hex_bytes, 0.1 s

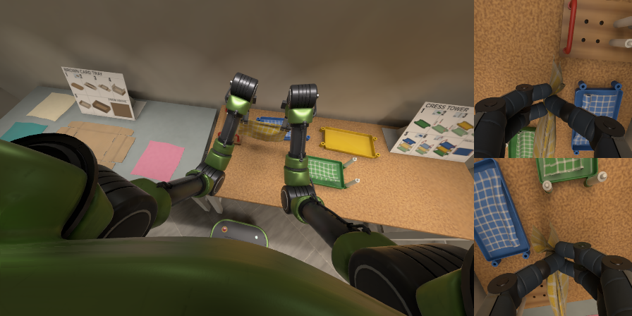R 223 573 464, 0 100 0, -27 0 -96, 0, tips 0 4 141, 12 11 144, -12 11 146. L 38 573 507, 0 100 0, 18 0 98, 0, tips 0 0 140, 12 -10 144, -12 -12 143. Base. Camera 845, 0 89 46, 100 0 0

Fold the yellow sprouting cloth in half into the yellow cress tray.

808801800800800800FFF8008008008008008008008008007F87FE7FE800800800FFF80080080080080080080080080083371F7FF
